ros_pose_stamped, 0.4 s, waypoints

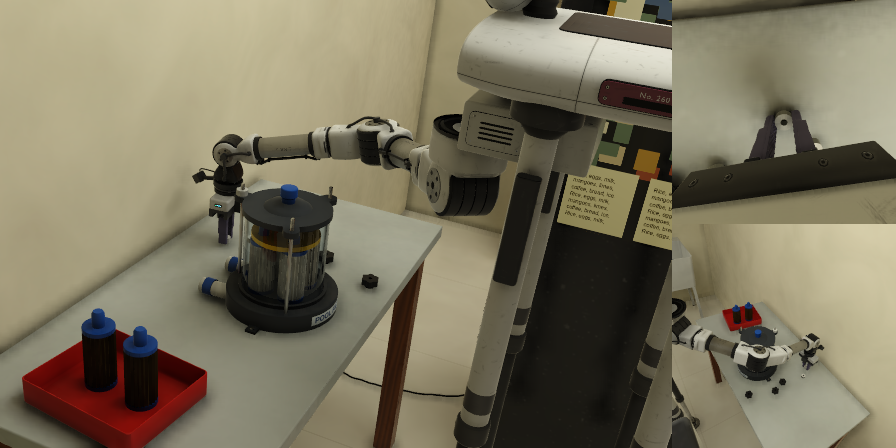R 837 -229 18, 2 -1 -100, 15 -99 1, 23. Base. Camera -6 1224 880, 32 -84 -43, -91 -40 9
pose: {position: {x: 0.8375, y: -0.2286, z: 0.0182}, orientation: {x: 0.997, y: 0.076, z: 0.009, w: 0.007}}
gripper: {position: 0.0225}
base: {forward: 0.0000, left: 0.0000, turn_left: 0.000}

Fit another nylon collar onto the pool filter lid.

pose: {position: {x: 0.8235, y: -0.2246, z: 0.1159}, orientation: {x: 0.997, y: 0.076, z: 0.009, w: 0.006}}
gripper: {position: 0.0000}
